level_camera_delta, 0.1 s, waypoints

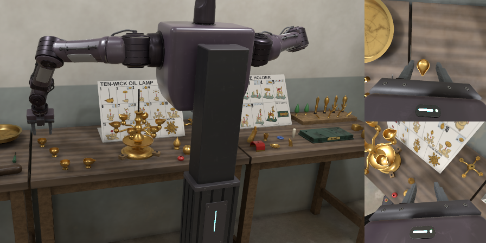R 94 563 1698, -46 86 22, 42 0 91, 45. L -594 684 1595, -11 93 36, 96 0 28, 57. Base. Camera 1536, 2 35 94, 100 -6 0

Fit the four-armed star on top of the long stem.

R500500500 L500499500500500500500 B498500500
